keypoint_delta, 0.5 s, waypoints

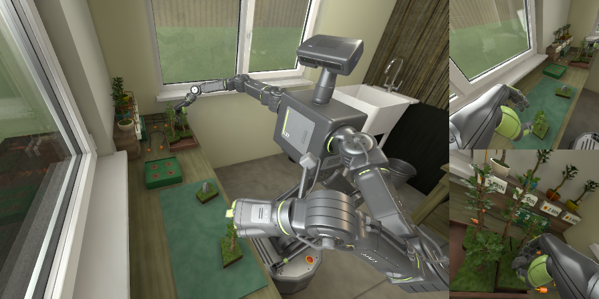R -271 618 1199, -2 98 -17, -100 -3 -6, 13, tips 15 32 124, 24 60 126, 6 59 124, -10 43 56, -22 42 51. L 72 414 310, 4 88 47, 99 3 -15, 27, tips 15 -26 124, 24 -67 125, 6 -68 125, -10 -40 66, -21 -39 60. Base. Camera 707, 2 58 82, 100 -3 0

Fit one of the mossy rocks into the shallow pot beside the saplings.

R502506499487501505513501506t504524491i496480491m500492497r500499500l501499501 L500500500505500499496500501t501500500i500499500m500500500r500500499l500500500 B500500500
